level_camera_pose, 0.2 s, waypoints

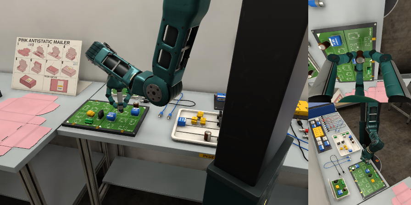R -139 436 753, -2 100 2, -76 0 -64, 20, tips 0 -17 152, 16 9 152, -16 9 151. Base. Camera 534, 0 49 87, 100 1 0
R465609438498600502424500436020t500500500i500500500m500500500 B500500500

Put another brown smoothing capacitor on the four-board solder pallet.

R455613435499600501429500430005t500509496i488493494m512493494
